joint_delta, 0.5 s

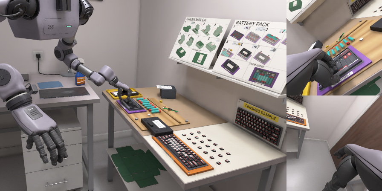R joints -31 73 116 36 -39 43, 419 -479 215, 0 0 -100, 100 0 0, 96, tips 15 -12 123, 26 105 124, 5 106 125, -16 106 122, -40 102 103. L joints -42 13 112 -32 -50 74, 228 402 57, 5 6 -100, -68 -73 -7, 14, tips 15 -32 124, 22 -62 125, 5 -62 126, -11 -40 66, -27 -38 59. Torso joints 636. Base. Camera 879 -929 593, -35 88 -32, 92 38 6

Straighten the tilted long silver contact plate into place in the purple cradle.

R500499500500499500500 L499501505502497498500t500501500i500501500m500500500r500499499l500500500 B500500500
